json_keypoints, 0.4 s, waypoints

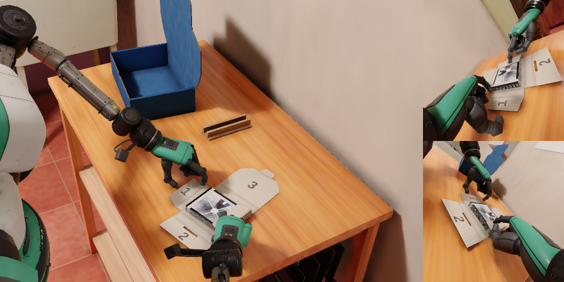R 496 65 4, 16 33 -93, 41 83 37, 0, tips 33 78 94, 29 111 121, 5 40 64, -10 38 59, -22 37 54. L 461 264 19, 25 -15 -96, -83 48 -30, 41, tips 15 -9 117, 15 -85 118, 6 -44 74, -10 -40 66, -22 -39 60. Camera 238 -678 924, 22 75 -62, 96 -28 0
{"right": {"points": [476.9, 25.0, 115.7, 492.1, 56.3, 0.4, 500.4, 73.0, 7.8], "thumb": [32.6, 78.0, 94.5], "index": [28.7, 110.5, 120.9], "middle": [5.1, 40.1, 64.1], "ring": [-9.8, 37.8, 58.6], "little": [-22.1, 37.1, 54.5]}, "left": {"points": [430.5, 282.4, 133.6, 435.8, 278.6, 9.9, 486.1, 249.6, 27.9], "thumb": [15.0, -8.6, 116.8], "index": [15.3, -85.0, 117.9], "middle": [6.0, -43.7, 74.3], "ring": [-9.9, -40.2, 65.9], "little": [-21.6, -38.7, 60.0]}}

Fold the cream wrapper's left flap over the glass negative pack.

{"right": {"points": [478.8, 25.0, 108.3, 492.6, 52.8, -8.0, 501.0, 69.6, -1.3], "thumb": [32.7, 78.1, 94.3], "index": [26.1, 91.1, 125.8], "middle": [5.1, 40.1, 64.0], "ring": [-9.9, 37.9, 58.5], "little": [-22.0, 37.1, 54.5]}, "left": {"points": [437.0, 269.8, 135.3, 443.8, 265.1, 11.8, 493.2, 235.7, 30.4], "thumb": [15.2, -8.4, 116.9], "middle": [6.0, -43.7, 74.4], "ring": [-10.2, -40.2, 66.6], "little": [-21.4, -38.8, 60.1]}}
